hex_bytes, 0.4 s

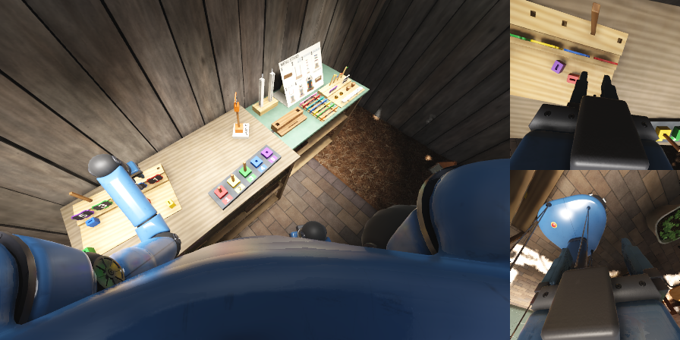R 186 793 82, 0 100 1, 99 0 14, 94. L -520 673 327, -21 94 27, 79 0 61, 28. Base. Camera 1648, 0 88 48, 100 0 0

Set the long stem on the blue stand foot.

8008008008008008000009E53C889C7E3804840B36800800800
